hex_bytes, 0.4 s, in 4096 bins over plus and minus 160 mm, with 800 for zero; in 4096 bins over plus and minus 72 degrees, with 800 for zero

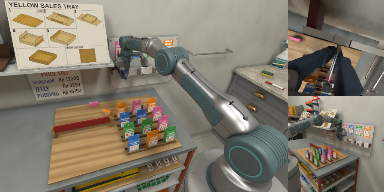R -94 522 958, -7 99 14, 94 2 35, 3. Base. Camera 1507, 4 57 82, 100 -7 0

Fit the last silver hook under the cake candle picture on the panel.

7F080782B804805800BBB800800800
